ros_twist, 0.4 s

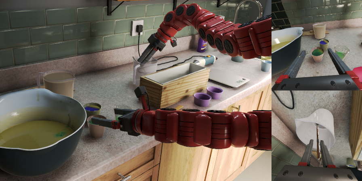R 542 -658 115, 55 -5 -84, -27 93 -24, 24. L 666 -182 92, 68 -67 -31, -71 -71 -1, 80. Camera 624 547 510, -5 -91 -41, -100 2 7

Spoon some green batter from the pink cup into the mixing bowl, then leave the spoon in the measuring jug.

right_twist: {linear: {x: 0.079, y: 0.098, z: 0.107}, angular: {x: -0.65, y: -0.10, z: 0.69}}
right_gripper: {position: 0.064}
left_twist: {linear: {x: 0.000, y: 0.133, z: 0.142}, angular: {x: 0.11, y: -0.14, z: 0.25}}
left_gripper: {position: 0.080}
